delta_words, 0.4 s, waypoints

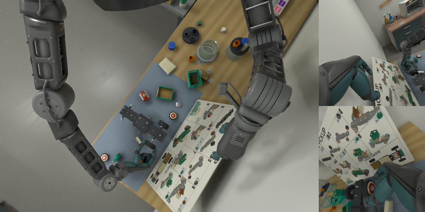R -37 952 -11, 40 27 88, 72 50 -48, 29, tips 15 15 124, 15 73 125, 6 45 63, -10 43 56. L 173 633 4, 0 100 0, 32 0 95, 35, tips 15 -12 124, 15 -81 125, 7 -44 74, -10 -40 66. Base. Camera 1040, 1 99 17, 100 -1 0

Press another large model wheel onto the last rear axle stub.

R right 4 away 6 tipaway 0 close 15t502519497i503482496m500500500r500500500 L right 0 open 1t500500500i500500500m500500499r500500500 B500500500
